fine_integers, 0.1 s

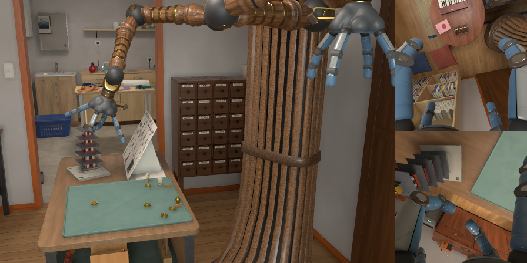R 539 -580 264, 22 -33 -92, 81 58 -1, 35, tips 0 -27 163, 144 0 160, 0 27 163, -146 0 158. L 472 564 607, 0 0 -100, 0 -100 0, 195, tips 0 110 179, 110 0 179, 0 -110 179, -110 0 179. Base. Camera 1467 984 721, -69 -67 -25, -70 72 1
53926,-58027,26374,12675,24633,-2719,3476,0,-2733,16312,14370,4,15971,21,2703,16262,-14597,-9,15762,47153,56363,60738,-31413,3,-2,19540,0,10977,17882,10983,0,17879,0,-10984,17878,-10984,0,17878,0,0,0

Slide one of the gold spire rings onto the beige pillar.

56364,-54424,23179,13103,25179,-2267,3472,0,-2767,16260,14659,4,15692,20,2715,16257,-14532,-10,15745,47186,56382,60700,-31415,0,-6,19540,0,10979,17881,10987,0,17877,0,-10987,17877,-10987,0,17877,1,2,-1
